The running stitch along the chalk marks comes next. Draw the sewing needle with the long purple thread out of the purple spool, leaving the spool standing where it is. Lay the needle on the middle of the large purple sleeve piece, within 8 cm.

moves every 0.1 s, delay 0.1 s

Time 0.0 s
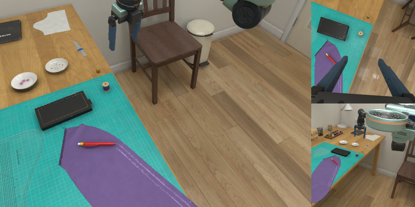C549 R470610407481597515573504568080e515561463

hold
R495508504500496502500
R488520511501490506500
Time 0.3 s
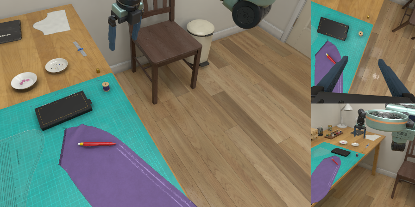C549 R470610407480597515572504569080e515561463

R484532517502485509500
R483541518502481511489e512523527
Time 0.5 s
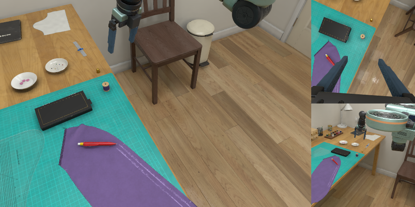C549 R467616410473595514565507576080e516564467

R483546517503480512500e515524528
R485547516504480513489
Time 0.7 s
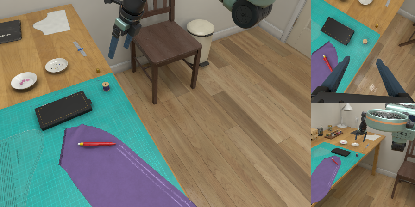C549 R463626414464592511552510584069e519569473

R486548514505480513500
R486548513506481514492
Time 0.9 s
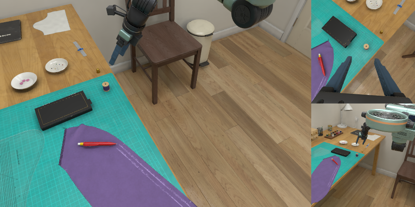C549 R460636417453588508538512592059e522575478

R486546512507482513500
R485542511507484512500
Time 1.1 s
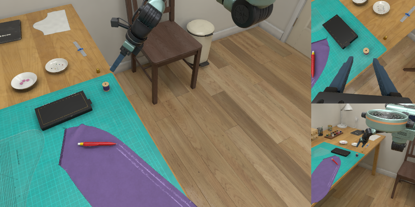C549 R457647420444582505523510597051e525582483

R485537509507486512500
R486530507506488510500
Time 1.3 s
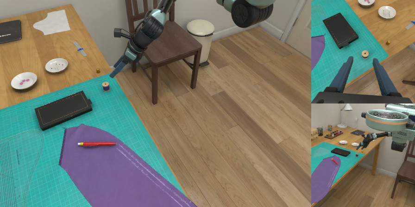C549 R453656422436577502511506599051e528588485

R487523505505492507500
R487517504503496505500
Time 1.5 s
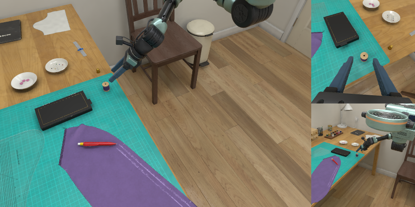C549 R451662423431572500502502600051e529592486

R491510502501498503500
R496504502501499501500
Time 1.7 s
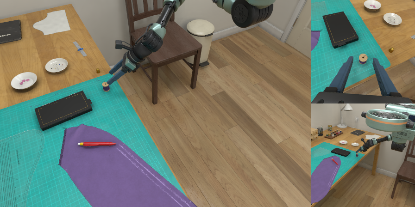C549 R448665424429570500500500600051e529595486

hold
hold
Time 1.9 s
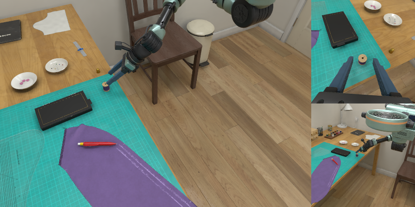C549 R447666424428570500499500600051e529596486

R499500500499500500493
R492503499
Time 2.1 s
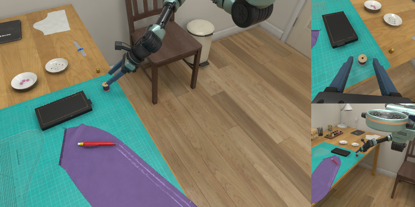C549 R447666424428570499499500600050e529596486

R486507499500500500487
R486510499
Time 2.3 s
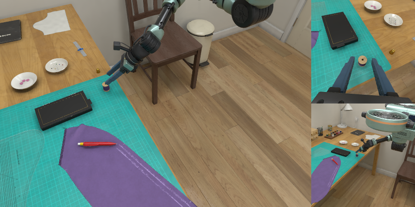C549 R445667424428570499499500600037e529596486

R489511500500500500497
R494509500
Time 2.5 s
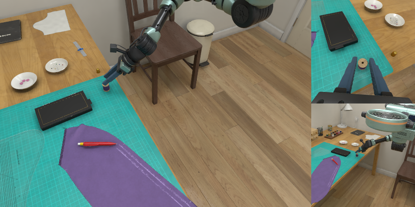C549 R442669424428570499499500600028e527598484

R497507500
hold
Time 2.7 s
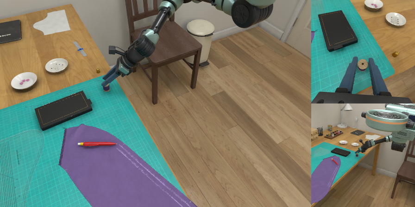C549 R441671424428570499499500600028e526599483

hold
hold
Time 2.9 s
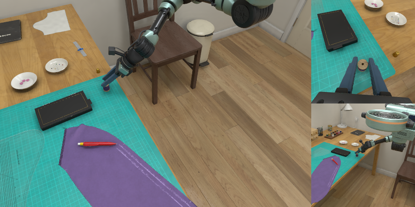C549 R441671424428570499499500600028e526600483

R500500500500500500472
hold
hold
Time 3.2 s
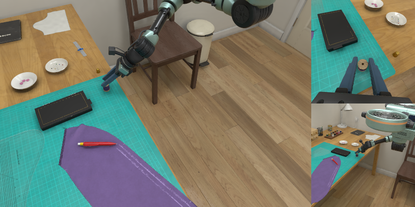C549 R441671424428570499499500600024e526600483

hold
hold
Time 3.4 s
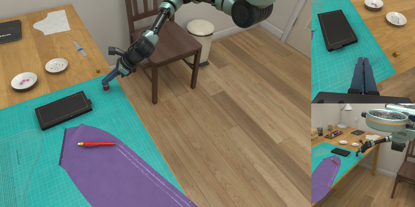C549 R441672424428570499499500600000e526600483

hold
R500497500
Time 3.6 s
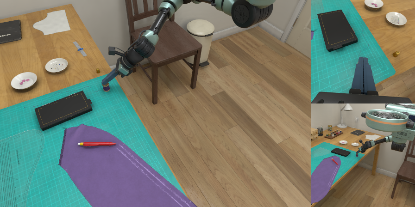C549 R441672424428570499499500600000e526600483

R500492500
R500485501
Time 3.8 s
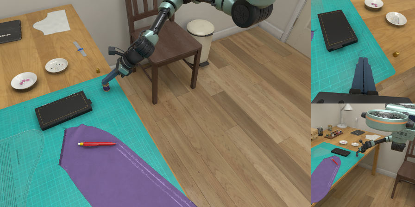C549 R441671424428570499499500600000e526599483

R500479501
R500476500
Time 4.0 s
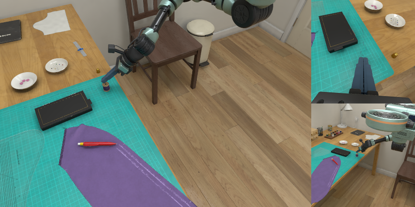C549 R441668424428570499499500600000e526597483

R500477500
R500482500
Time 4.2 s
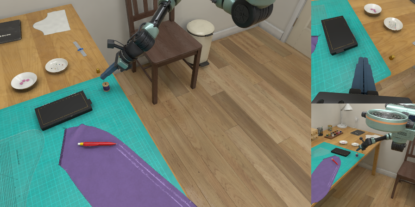C549 R441663424428570499499500600000e526593484

hold
R500498500
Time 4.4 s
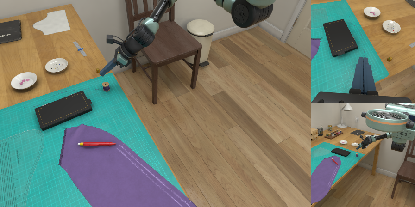C549 R441659424428570499499500600000e527590484

hold
hold
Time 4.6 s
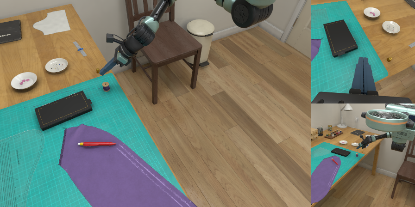C549 R441658424429570499499500600000e527590484

hold
R500486499494504500500
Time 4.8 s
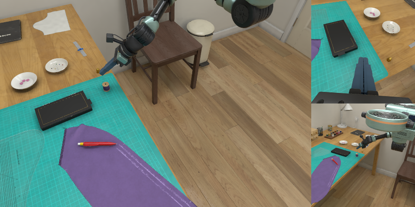C549 R441658424428570499499500600000e527590484

R501471497487508499500
R504459491481511498500
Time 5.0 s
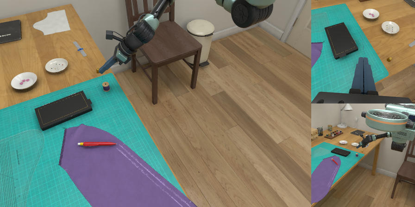C549 R441654424428570498503507600000e527589485

R507452484477514498500
R510453473475516497500
